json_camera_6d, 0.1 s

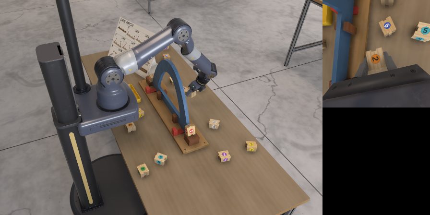R 175 -89 1725, -39 49 78, 69 -40 60, 43. Base. Camera 1170, 1 -74 -67
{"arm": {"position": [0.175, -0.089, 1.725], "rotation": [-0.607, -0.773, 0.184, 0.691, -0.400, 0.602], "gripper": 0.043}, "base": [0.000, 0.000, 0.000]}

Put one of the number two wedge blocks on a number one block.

{"arm": {"position": [0.143, -0.140, 1.738], "rotation": [-0.606, -0.716, 0.346, 0.730, -0.327, 0.601], "gripper": 0.034}, "base": [0.000, 0.000, 0.000]}
